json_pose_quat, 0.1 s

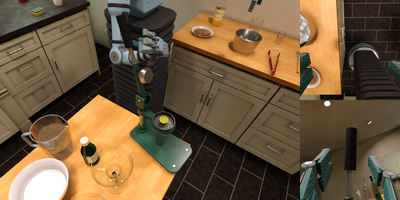R 321 -476 400, 0 -80 60, -92 -24 -31, 64. L 551 211 354, 0 0 -100, 0 -100 0, 120. Camera 644 -900 702, -34 58 -74, 83 56 5
{"right": {"position": [0.321, -0.476, 0.400], "rotation": [0.493, 0.249, -0.373, 0.746], "gripper": 0.064}, "left": {"position": [0.551, 0.211, 0.354], "rotation": [0.000, 1.000, 0.000, -0.001], "gripper": 0.120}}

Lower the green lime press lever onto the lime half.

{"right": {"position": [0.317, -0.475, 0.405], "rotation": [0.497, 0.235, -0.367, 0.750]}, "left": {"position": [0.551, 0.212, 0.354]}}
